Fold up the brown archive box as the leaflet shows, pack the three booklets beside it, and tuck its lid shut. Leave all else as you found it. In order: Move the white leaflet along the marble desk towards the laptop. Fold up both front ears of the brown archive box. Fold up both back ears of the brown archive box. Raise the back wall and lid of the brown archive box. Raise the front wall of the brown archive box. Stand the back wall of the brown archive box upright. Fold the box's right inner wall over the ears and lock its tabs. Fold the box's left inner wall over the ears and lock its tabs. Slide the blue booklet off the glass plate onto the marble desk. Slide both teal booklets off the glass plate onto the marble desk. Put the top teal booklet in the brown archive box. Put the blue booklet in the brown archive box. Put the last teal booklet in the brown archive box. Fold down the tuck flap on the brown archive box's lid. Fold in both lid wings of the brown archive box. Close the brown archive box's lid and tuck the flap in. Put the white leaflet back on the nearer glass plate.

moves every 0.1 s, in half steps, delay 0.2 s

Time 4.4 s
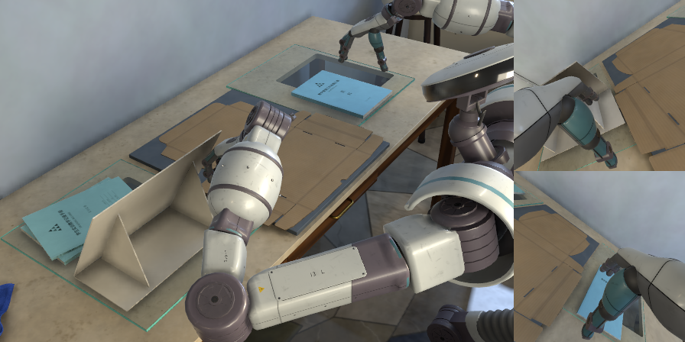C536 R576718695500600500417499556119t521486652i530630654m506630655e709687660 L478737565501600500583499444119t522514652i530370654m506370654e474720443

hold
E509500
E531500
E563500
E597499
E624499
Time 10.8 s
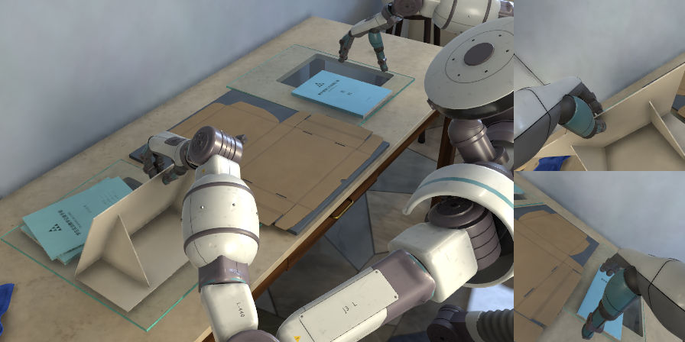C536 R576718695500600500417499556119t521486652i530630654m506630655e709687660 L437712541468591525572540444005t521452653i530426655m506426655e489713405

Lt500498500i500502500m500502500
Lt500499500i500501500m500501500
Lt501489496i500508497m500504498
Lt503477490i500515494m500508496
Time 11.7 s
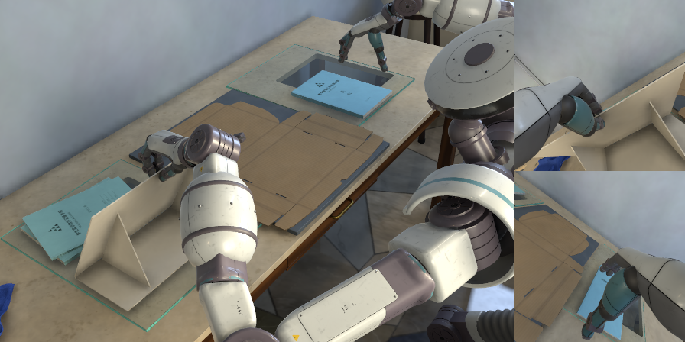C536 R576717694500600501417499556119t521486652i530630654m506630655e709687660 L434710543470593523573538444000t521447652i529430654m506429654e486713409

L455460536490500486500
L461448531491500489500
L472440510493496493500
L482438485496490497500
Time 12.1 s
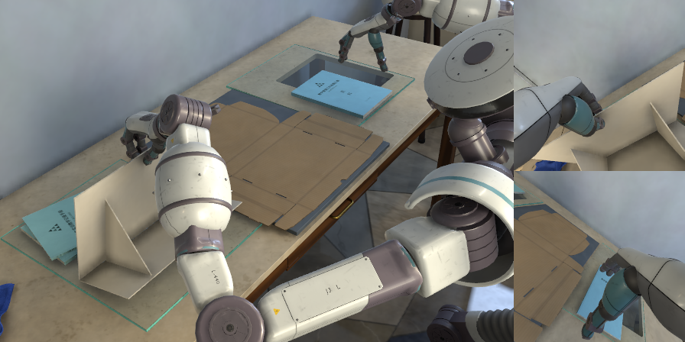C536 R576718695500600501417500556119t521486652i530630654m506630655e709687660 L425702550480597516577525441000t521447652i528430654m506429654e478710427

L482450455500480502500e501472490
L478472428502470502500e511480465
L470490409500462502500e516488456
L467496405500460500500e519492454
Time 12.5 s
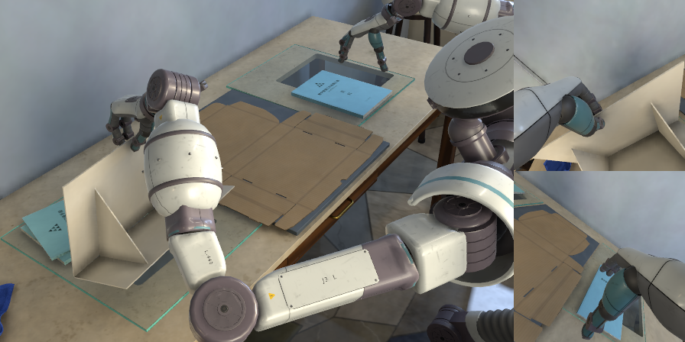C536 R576718695500600500417499556119t521486652i530630654m506630655e709687660 L420692542479597512584524452000t521447652i528430654m506429654e477705426

L469496407500460500500e518490458
L468496409498460500500
L468494409498460500500
L469496407500460500500
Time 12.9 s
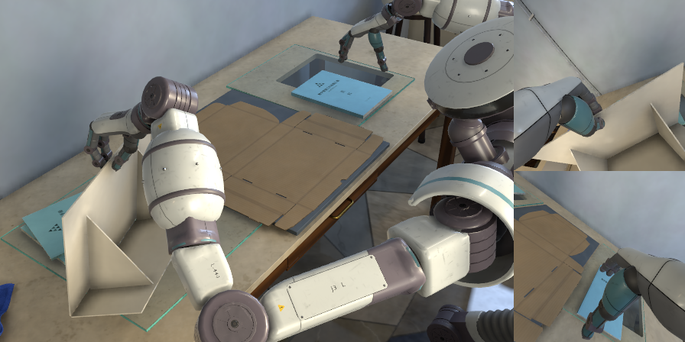C536 R576718695500600500417499556119t521486652i530630654m506630655e709687660 L413691521477597506595524479000t521447652i528430654m506429654e481703417

L469498407500460500500
L471498407498460500500e514488474
L474502410498460500500
L476506408498458500500
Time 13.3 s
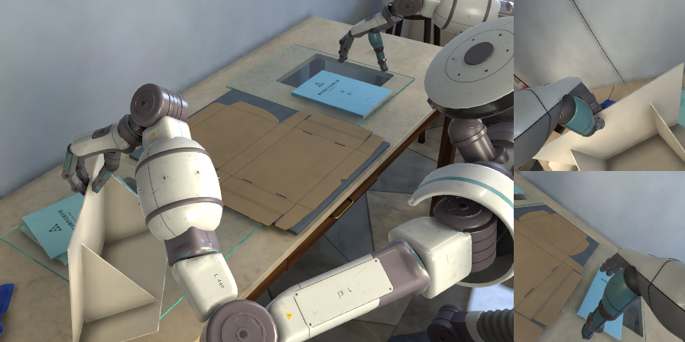C536 R576718695500600500417499556119t521486652i530630654m506630655e709687660 L406691501476597499597524508000t521447652i528430654m506429654e484701411

L478510408498458500500
L480512408498460500500
L482512409498460500500
L482512411498460500500e510496483
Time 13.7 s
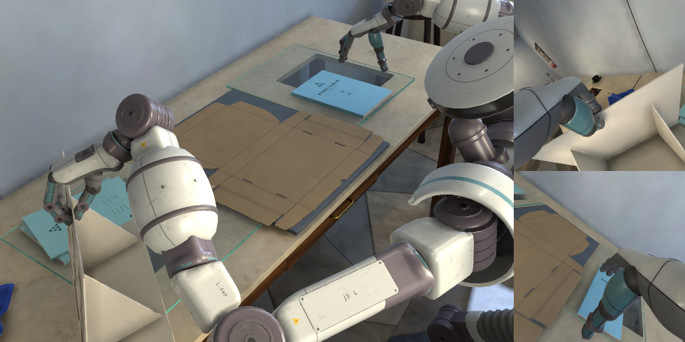C536 R576718695500600500417499556119t521486652i530630654m506630655e709687660 L401693480478597492590524537000t521447652i528430654m506429654e487701406

L482512411498460500500e510494483
L482510409498460500500e508496487
L483510417498464500500e510488485
L484508429498468500500e513466482
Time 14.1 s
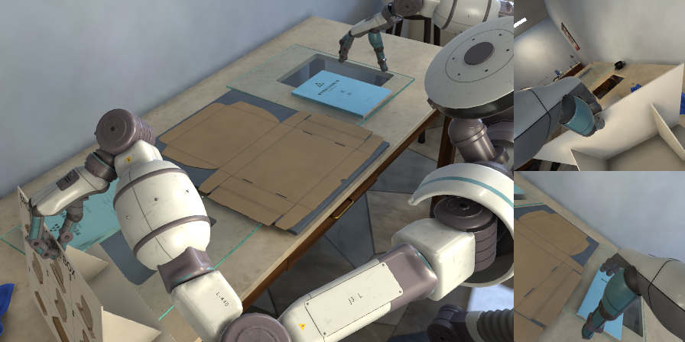C536 R576718695500600500417499556119t521486652i530630654m506630655e709687660 L397696460482597485575524562000t521447652i528430654m506429654e490701403

L486506438498472500500e515452478
L492506454500480500500e512464484
L497500477500490502500
hold
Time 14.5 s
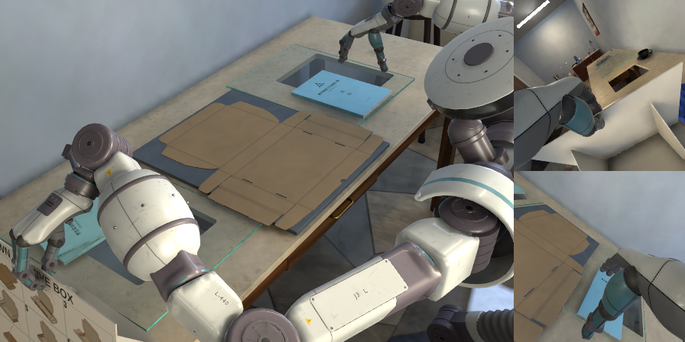C536 R576718695500600500417499556119t521486652i530630654m506630655e709687660 L395698446485597481561524576000t521447652i528430654m506429654e492693399

hold
hold
hold
hold
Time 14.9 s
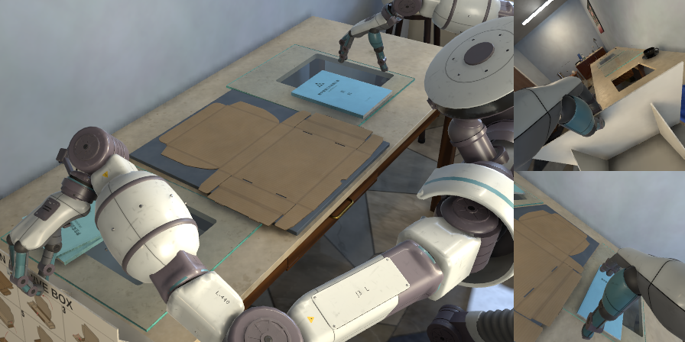C536 R576718695500600500417499556119t521486652i530630654m506630655e709687660 L394698445485597481560524576000t521447652i528430654m506429654e493693398

L502496502
hold
hold
hold
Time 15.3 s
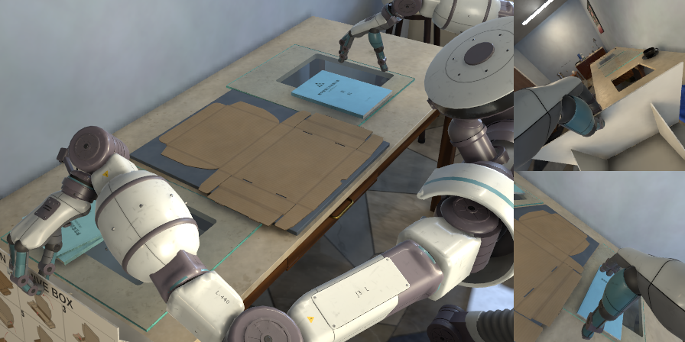C536 R576718695500600501417499556119t521486652i530630654m506630655e709687660 L394698446485597481560524576000t521447652i528430654m506429654e493693399

L490516486502500498500
L481534475
L487538480
L499532496
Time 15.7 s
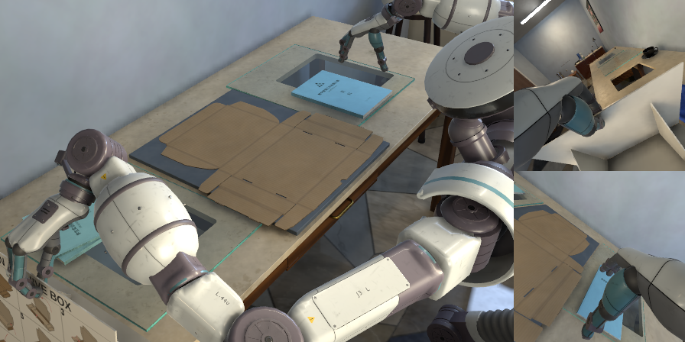C536 R576718695500600500417499556119t521486652i530630654m506630655e709687660 L393702443486597482560523577000t521447652i528430654m506429654e493694397

L516524518
L529518536498500502500e500502500
L534518545495500503500e497500504
L532520543e495496505
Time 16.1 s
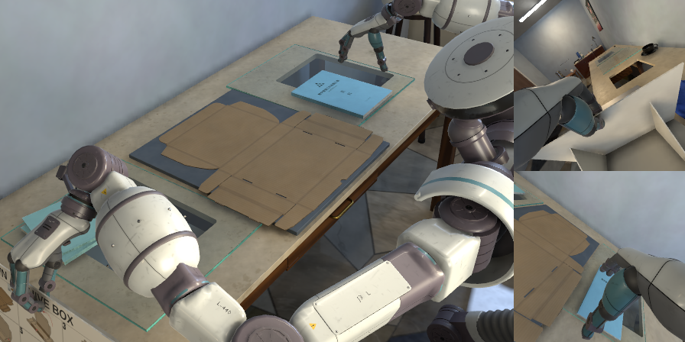C536 R576718695500600501417499556119t521486652i530630654m506630655e709687660 L395708446485597481560524576000t521447652i528430654m506429654e494695396

L527522538498500502500e498482502
L526522534498500502500e500474500
Re498496500 L522522529498500500500m500508497e500470502
L519520525498500500500e499474506
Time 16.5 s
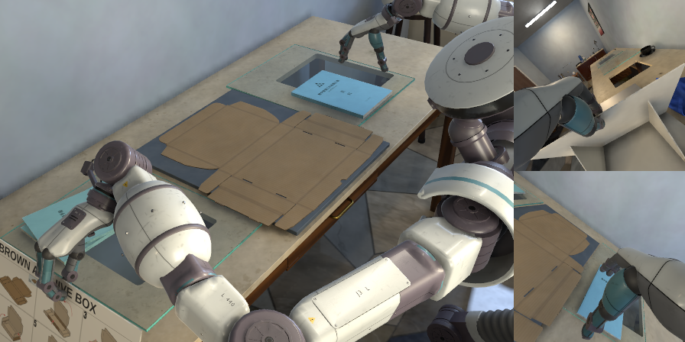C536 R576718695500600500417499556119t521486652i530630654m506630655e709687660 L402712455482596478559528576000t521447652i528430654m506429653e494692397

L512514514e499486504
Le502492498
hold
hold
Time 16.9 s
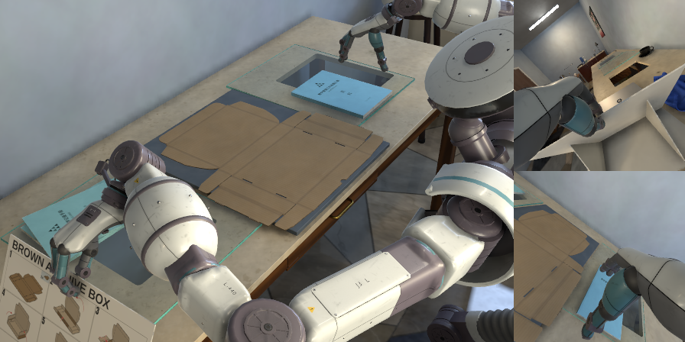C536 R576718695500600500417500556119t521486652i530630654m506630655e709687660 L404714459481595477559530575000t521448652i528430654m506430654e494689397

L500500500500500500500
hold
hold
hold
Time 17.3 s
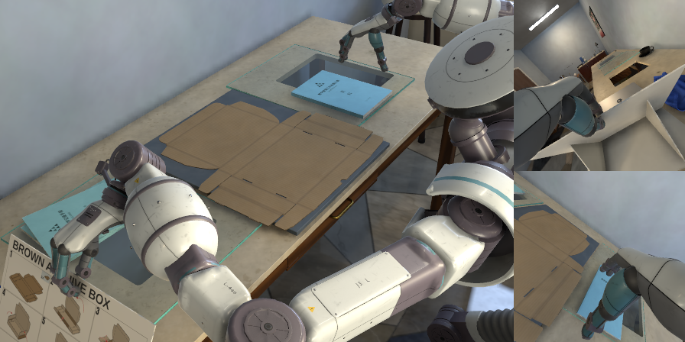C536 R576718695500600500417499556119t521486652i530630654m506630655e709687660 L404714458481595476559530575000t521448652i528430654m506430654e494688397

L500498500500500500500
hold
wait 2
Lt503475489m500507497
L500502500t501488496i501508497m500503499
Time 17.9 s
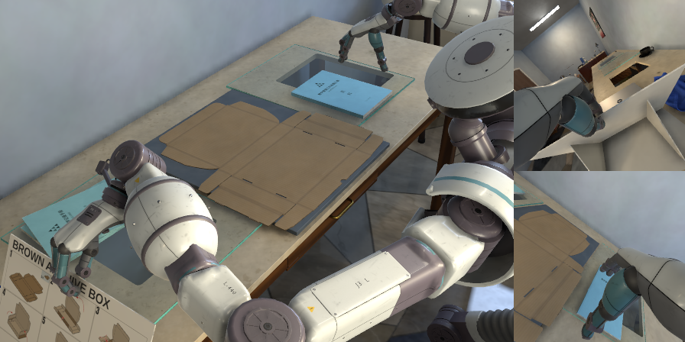C536 R576718695500600500417499556119t521486652i530630654m506630655e709687660 L404714458481595476559531575000t521448652i528430654m506430654e494688397

Lt500501500i500499500m501500500
Lm500499500
hold
Lt500499499i500499500m500498500
Lt500500499i500498500m500498500
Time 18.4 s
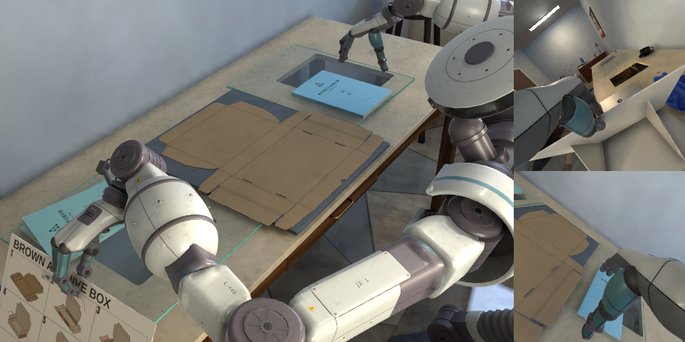C536 R576718695500600500417499556119t521486652i530630654m506630655e709687660 L405714459481595476559530575002t521451653i528429654m506429654e494688397

Lt500505499i500494500m500494500
Lt500513500i500490500m500491500
Lt500519500i501488500m500489500
Lt500517501i501488501m500488501
Li501491501m500491501
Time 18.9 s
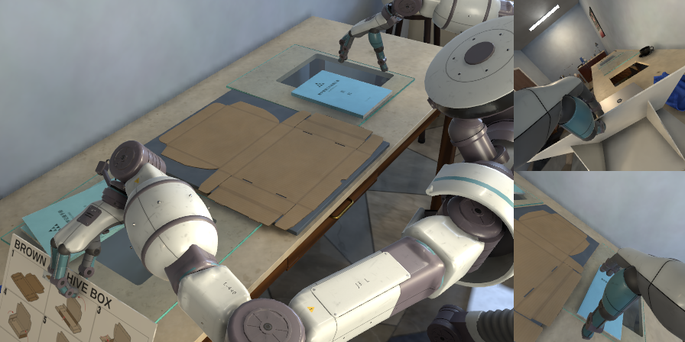C536 R576718695500600500417499556119t521486652i530630654m506630655e709687660 L404714458481595476559530575017t521459652i528421654m506421654e494688397

Lt500504501m500495501
Li500499500m500499500
Li500501500
Lm500501500
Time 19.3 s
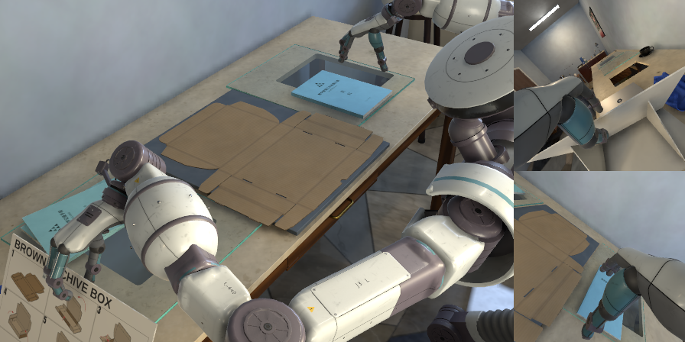C536 R576718695500600500417499556119t521486652i530630654m506630655e709687660 L404714458481595476559530575041t521473653i529411655m506411654e494688397

L500500500500500498500
L503490505e502480502
L509474511e501460506
L514462516e503452506
L517460521502500500500e503448510
L521450525502504498500e505448509
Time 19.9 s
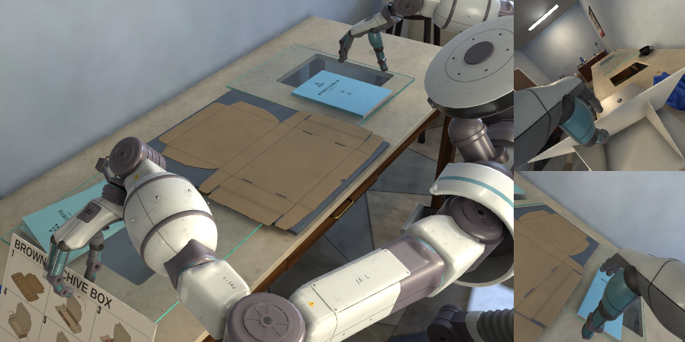C536 R576717695500600501417499556119t521486652i530630654m506630655e709687660 L406710460482596477559530575040t521473654i529412655m506412655e494682398

L528440534505514495500e508458503
L538440546509528491500e507490495
L538450546510534489500e503516490
L523472525507522493500
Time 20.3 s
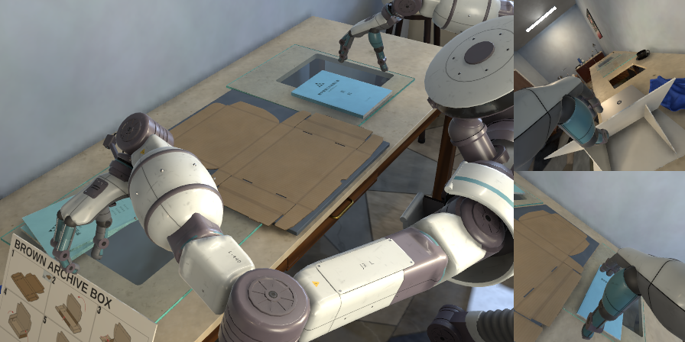C536 R576718695500600500417499556119t521486652i530630654m506630655e709687660 L411699467483597481565526571040t521473654i529412655m506412655e496674399

hold
hold
hold
hold
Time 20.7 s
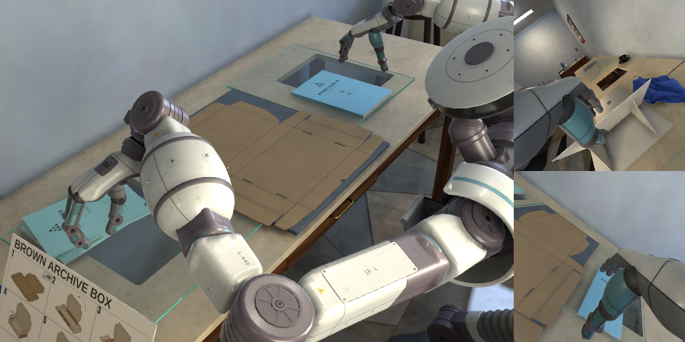C536 R576718695500600500417499556119t521486652i530630654m506630655e709687660 L415694472484598487575521563040t521473654i529412655m506412655e496676398

hold
hold
L500502500
hold
hold
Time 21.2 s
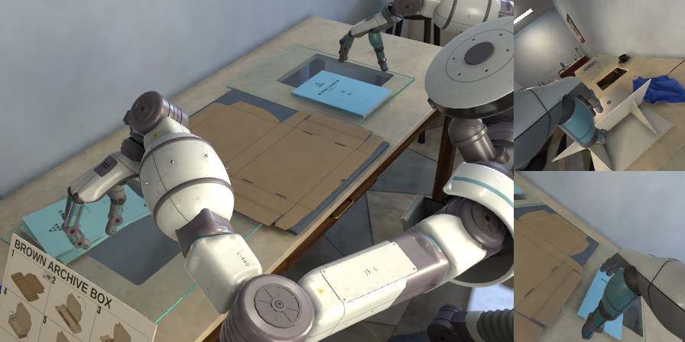C536 R576718695500600500417499556119t521486652i530630654m506630655e709687660 L415694472484598487575520563040t521473654i529412655m506412655e496676398

hold
B499498499
B498492498
B496485496
B493479494
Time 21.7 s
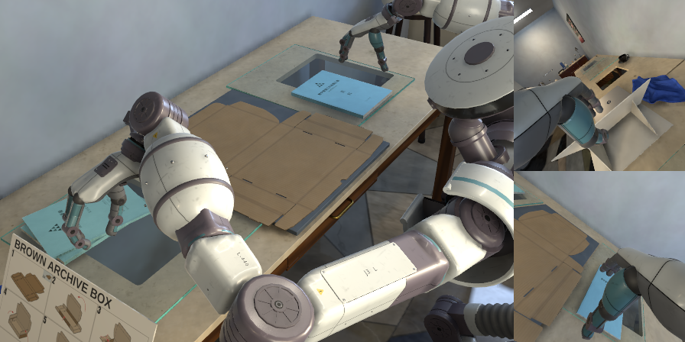C536 R577717695500600501418499557119t521486652i530630654m506630655e710687660 L416695473484598487575520563040t521473654i529412655m506412655e497676399

B491474492
B490469491
B490467491
L500500500 B490467491
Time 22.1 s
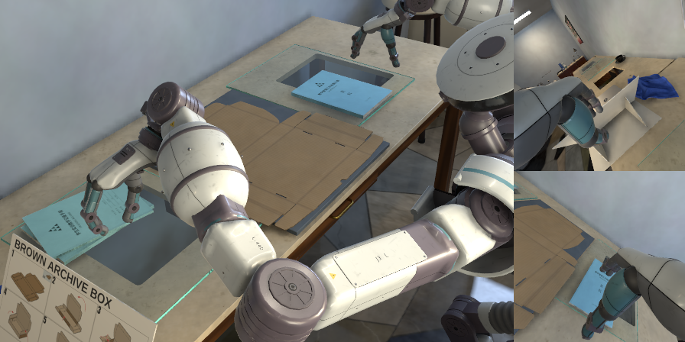C536 R591717704500600501419499559119t521486652i530630654m506630655e723687666 L425694485484598487576520561040t521473654i529412655m506412655e503676409

B490468490
B490470491
B492473492
B493478494
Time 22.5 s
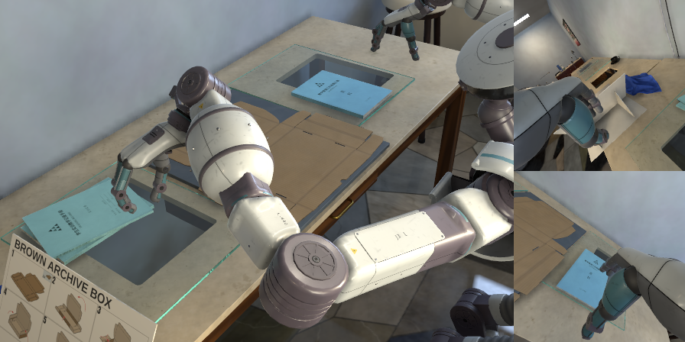C536 R608718715500600500421499561119t521486652i530630654m506630655e739687673 L436694501484598488578521559040t521473654i529412655m506412655e513676422

B495485496
L496504498500500500500 B498492498
hold
hold
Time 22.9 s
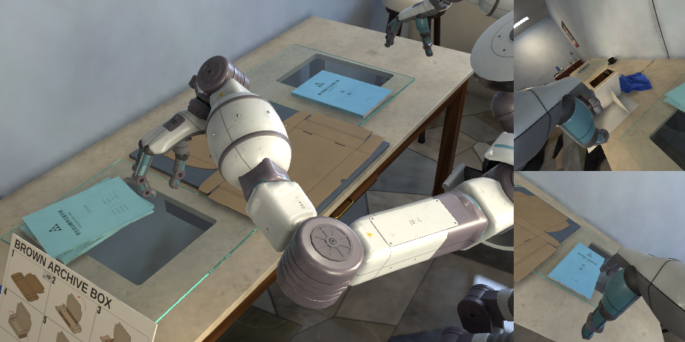C536 R618718720499600500421499562119t521486652i530630654m506630655e748687676 L442694509483598488579521558040t521473654i529412655m506412655e517676429

hold
hold
hold
hold
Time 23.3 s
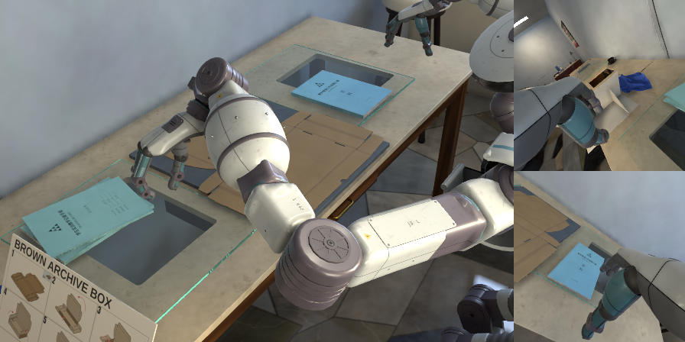C536 R617718720500600501421499562119t521486652i530630654m506630655e747687676 L441694508483598488579521558040t521473654i529412655m506412655e517676429

hold
hold
Lt500501500i500499500
Lt500508501i499489502m500508496
